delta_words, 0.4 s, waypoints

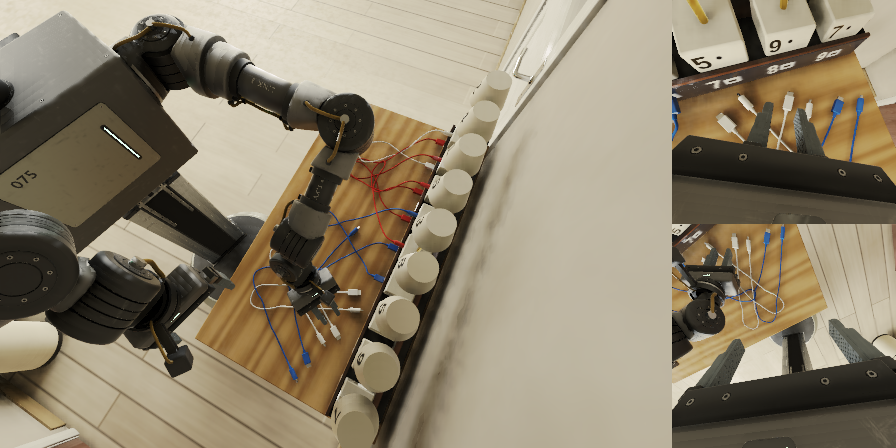R -253 518 37, 0 100 0, -67 0 -74, 110. L -52 788 44, 34 79 -51, -83 1 -55, 29. Camera 1728, -4 94 34, 100 4 0

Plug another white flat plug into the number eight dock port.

R away 1 tipaway 0 L left 7 down 28 near 9 cw 2
